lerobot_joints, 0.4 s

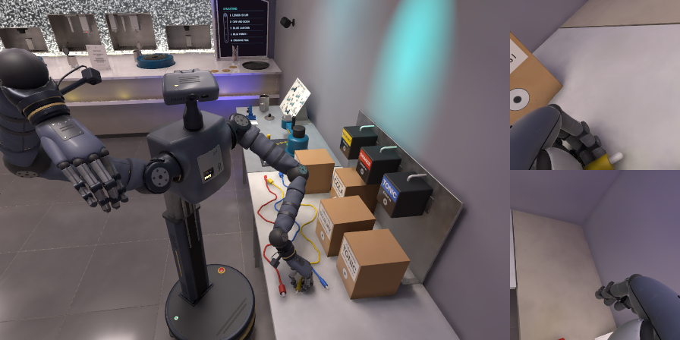R joints 26 125 20 80 124 -100 3, 310 -475 691, 0 0 -100, 100 0 0, 96, tips 15 -12 123, 21 106 124, 4 106 125, -13 107 122, -28 104 102. L joints 60 14 -98 86 22 -73 106, 540 -8 15, 3 -12 -99, -97 -25 0, 13, tips 15 -33 124, 21 -60 126, 4 -61 124, -12 -58 122, -28 -57 109. Torso joints 816. Base. Camera 788 -659 1015, -48 68 -56, 82 58 0
{"right_j1.pos": 25.6, "right_j2.pos": 125.3, "right_j3.pos": 19.5, "right_j4.pos": 80.4, "right_j5.pos": 123.6, "right_j6.pos": -100.0, "right_j7.pos": 3.2, "right_grip.pos": 100, "right_thumb_x.pos": 14.9, "right_thumb_y.pos": -12.1, "right_thumb_z.pos": 123.1, "right_index_x.pos": 21.1, "right_index_y.pos": 105.7, "right_index_z.pos": 124.2, "right_middle_x.pos": 3.9, "right_middle_y.pos": 106.3, "right_middle_z.pos": 125.3, "right_ring_x.pos": -12.6, "right_ring_y.pos": 106.7, "right_ring_z.pos": 121.6, "right_little_x.pos": -28.2, "right_little_y.pos": 104.4, "right_little_z.pos": 102.2, "left_j1.pos": 59.9, "left_j2.pos": 14.5, "left_j3.pos": -97.8, "left_j4.pos": 86.0, "left_j5.pos": 21.8, "left_j6.pos": -73.0, "left_j7.pos": 105.8, "left_grip.pos": 13, "left_thumb_x.pos": 14.8, "left_thumb_y.pos": -33.0, "left_thumb_z.pos": 124.2, "left_index_x.pos": 21.2, "left_index_y.pos": -60.1, "left_index_z.pos": 125.8, "left_middle_x.pos": 4.0, "left_middle_y.pos": -61.1, "left_middle_z.pos": 124.0, "left_ring_x.pos": -12.3, "left_ring_y.pos": -57.7, "left_ring_z.pos": 121.7, "left_little_x.pos": -28.0, "left_little_y.pos": -57.0, "left_little_z.pos": 109.5, "t1.pos": 816.0, "forward.pos": 0.0, "left.pos": 0.0, "turn_left.pos": 0.0}

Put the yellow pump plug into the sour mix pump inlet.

{"right_j1.pos": 25.6, "right_j2.pos": 125.3, "right_j3.pos": 19.5, "right_j4.pos": 80.5, "right_j5.pos": 123.6, "right_j6.pos": -100.0, "right_j7.pos": 3.2, "right_grip.pos": 100, "right_thumb_x.pos": 14.9, "right_thumb_y.pos": -12.0, "right_thumb_z.pos": 123.1, "right_index_x.pos": 21.1, "right_index_y.pos": 105.6, "right_index_z.pos": 124.3, "right_middle_x.pos": 3.9, "right_middle_y.pos": 106.3, "right_middle_z.pos": 125.3, "right_ring_x.pos": -12.6, "right_ring_y.pos": 106.7, "right_ring_z.pos": 121.6, "right_little_x.pos": -28.2, "right_little_y.pos": 104.3, "right_little_z.pos": 102.2, "left_j1.pos": 60.0, "left_j2.pos": 14.8, "left_j3.pos": -97.3, "left_j4.pos": 86.4, "left_j5.pos": 22.7, "left_j6.pos": -73.0, "left_j7.pos": 105.4, "left_grip.pos": 0, "left_thumb_x.pos": 17.5, "left_thumb_y.pos": -54.6, "left_thumb_z.pos": 116.3, "left_index_x.pos": 20.3, "left_index_y.pos": -47.6, "left_index_z.pos": 121.3, "left_middle_x.pos": 4.1, "left_middle_y.pos": -58.2, "left_middle_z.pos": 123.4, "left_ring_x.pos": -12.3, "left_ring_y.pos": -54.6, "left_ring_z.pos": 121.0, "left_little_x.pos": -27.9, "left_little_y.pos": -57.0, "left_little_z.pos": 109.5, "t1.pos": 816.0, "forward.pos": 0.1, "left.pos": 0.0, "turn_left.pos": 0.0}
